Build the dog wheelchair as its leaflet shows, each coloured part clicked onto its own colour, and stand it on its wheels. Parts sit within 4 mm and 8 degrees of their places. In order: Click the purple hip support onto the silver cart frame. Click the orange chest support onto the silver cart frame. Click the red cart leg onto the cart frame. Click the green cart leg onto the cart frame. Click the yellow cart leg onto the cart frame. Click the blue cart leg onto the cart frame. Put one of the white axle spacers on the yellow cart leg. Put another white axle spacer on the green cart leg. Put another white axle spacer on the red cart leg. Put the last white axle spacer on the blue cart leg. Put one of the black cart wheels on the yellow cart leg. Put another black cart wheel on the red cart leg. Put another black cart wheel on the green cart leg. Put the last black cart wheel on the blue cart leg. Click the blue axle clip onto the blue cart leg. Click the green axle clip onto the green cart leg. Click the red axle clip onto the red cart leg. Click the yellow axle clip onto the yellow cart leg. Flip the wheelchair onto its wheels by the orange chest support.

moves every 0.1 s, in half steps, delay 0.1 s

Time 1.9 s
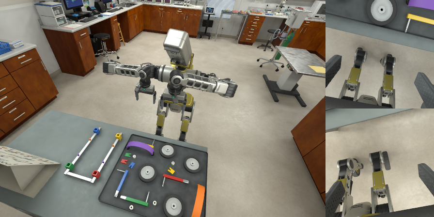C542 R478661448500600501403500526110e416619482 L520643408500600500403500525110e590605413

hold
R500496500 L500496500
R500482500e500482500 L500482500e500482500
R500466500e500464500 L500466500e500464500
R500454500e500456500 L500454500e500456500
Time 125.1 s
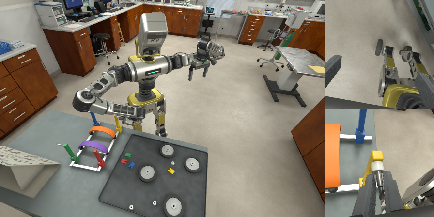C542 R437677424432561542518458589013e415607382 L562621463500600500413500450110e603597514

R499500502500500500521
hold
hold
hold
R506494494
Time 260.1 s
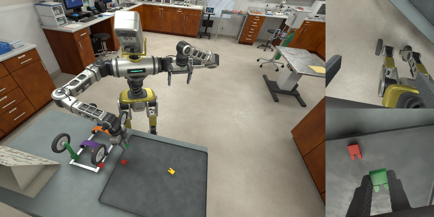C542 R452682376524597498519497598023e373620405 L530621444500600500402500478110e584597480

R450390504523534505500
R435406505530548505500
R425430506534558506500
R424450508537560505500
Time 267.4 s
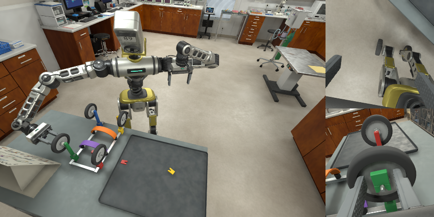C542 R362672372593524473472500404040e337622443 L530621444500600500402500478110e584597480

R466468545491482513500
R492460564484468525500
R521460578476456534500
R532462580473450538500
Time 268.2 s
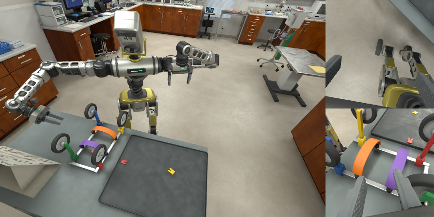C542 R364656401576564513538472412040e331613465 L530621444500600500402500478110e584597480

R506466542479458532500
R502474527486470522500
R500482514491482513500
R500490507497490505500
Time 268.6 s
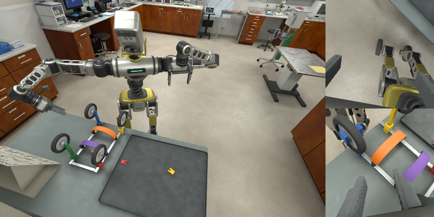C542 R365651407560578520562471427040e331612468 L530621444500600500402500478110e584597480

hold
hold
hold
hold
hold
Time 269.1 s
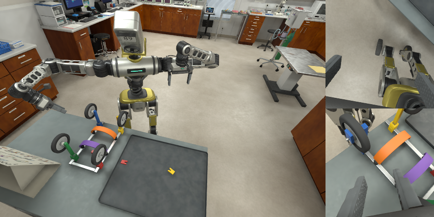C542 R365650408558578521564471429040e331612468 L530621444500600500402500478110e584597480

B500500506
B500500516
B500500527
R503500499 L502500501 B500500538
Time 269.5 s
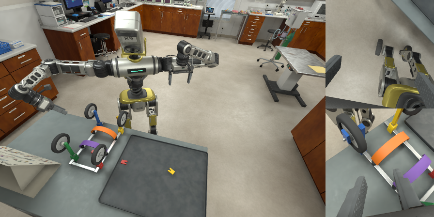C542 R369650404557578524567471432040e332612463 L532621448500600500403500474110e585597486

B500500548
R501500498 B500500557
B500500564
B500500570
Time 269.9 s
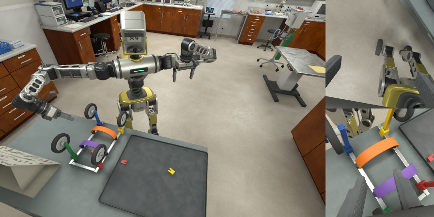C542 R386650390553578533578471444040e340612442 L539621461500600500409500458110e585597507

R502500501 B500500574
B500500577
L501500503 B500500578
B500500578
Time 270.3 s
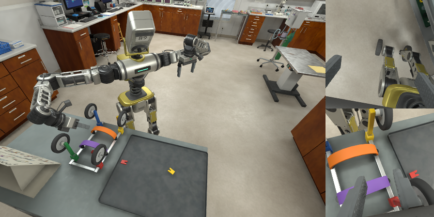C542 R413650377544578544589471463040e356612416 L545621481500600500421500438110e579598537

L500500500 B500500575
B500500571
B500500565
B500500559
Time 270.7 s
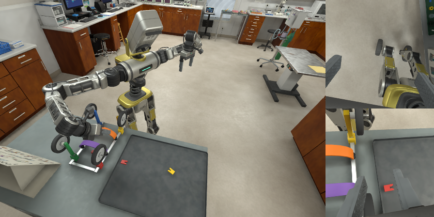C542 R440650370533578553594471484040e375612396 L547621501500600500437500423110e568598562

R500500500498500499500 B500500550
R498500499 B500500541
B500500530
B500500520
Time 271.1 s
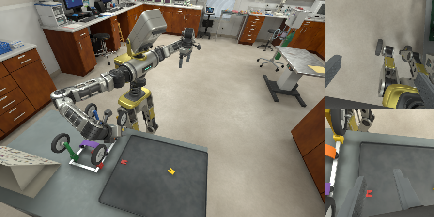C542 R456650369526579556596471496040e389612387 L545621512500600500447500415110e558598576

L499500497
R497500501
hold
hold
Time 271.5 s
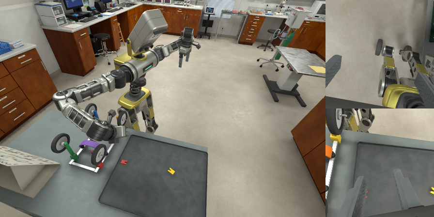C542 R457650369525579556596471498040e390612386 L545621513500600500448500414110e557597577

hold
R496510502496492500500
R490526505489482498500
R480548506482468495500
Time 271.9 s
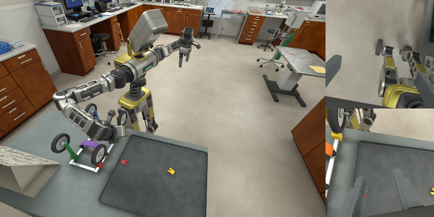C542 R456654369521581554595470508040e390612386 L545621513500600500448500414110e557597577

R475568505474454495500
R473580504468444494500
R474586500467440493500
R477586495465440492500
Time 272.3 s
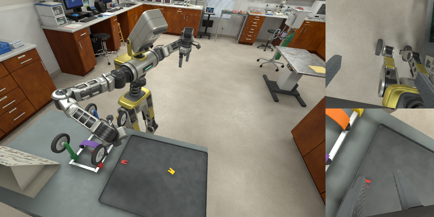C542 R451669370507591542584472547040e388611388 L545621513500600500448500414110e557597577

R482586491465438492500
R490586486464438493500e496502502
R495584485464440493500e497506501
R503580485467442493500
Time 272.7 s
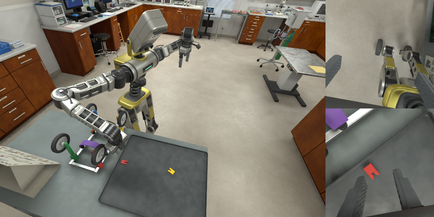C542 R448689368499599517551486585040e388611389 L545621513500600500448500414110e557598577

R506574487471448493500
R505560492480464494500
R503540495488480497500
R502520497
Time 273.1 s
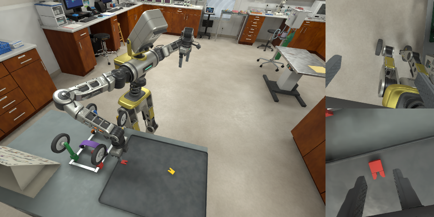C542 R449702365500600501524499597040e390611386 L545621513500600500448500414110e557597577

hold
R498500499
hold
hold
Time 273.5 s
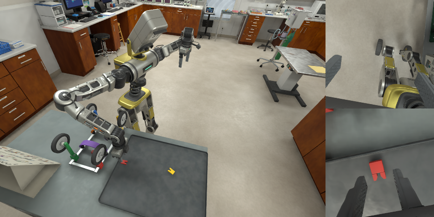C542 R449702365500600500524500597040e390611386 L545621513500600500448500414110e557597577

hold
R499514497
R500530496500498500500
R500544496
R500548496
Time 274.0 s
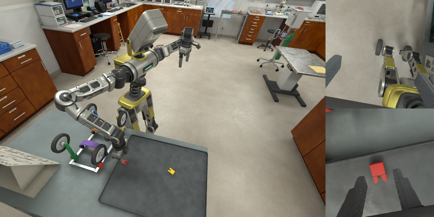C542 R449707365500600500523500597040e393612384 L545621513500600500448500414110e557597577

R499540497
R501526498
R500512500
hold
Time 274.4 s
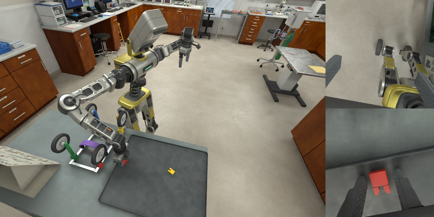C542 R449714364500600500523500597040e396614382 L545621513500600500448500414110e557597577

hold
R500504500500500500460
hold
hold
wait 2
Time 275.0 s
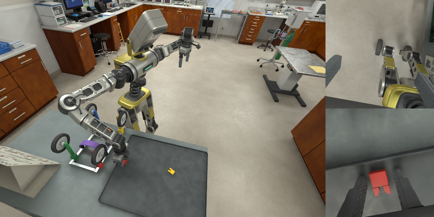C542 R449714364500600500523500597024e396614382 L545621513500600500448500414110e557597577

hold
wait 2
R500492500
R500478500
R501452498
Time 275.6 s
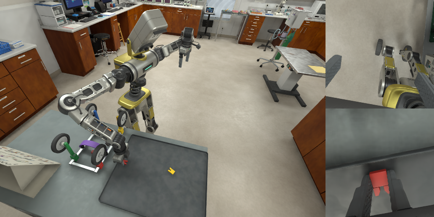C542 R449713364500600500523500597023e395613382 L545621513500600500448500414110e557597577

R500430500
R499410502e459488533
R500398500
R500400500
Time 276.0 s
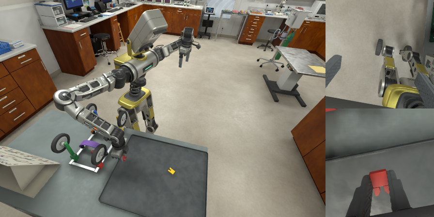C542 R449696364500600500523500597023e387611389 L545621513500600500448500414110e557597577

R500412500
R500436500
R500462500
R500484500
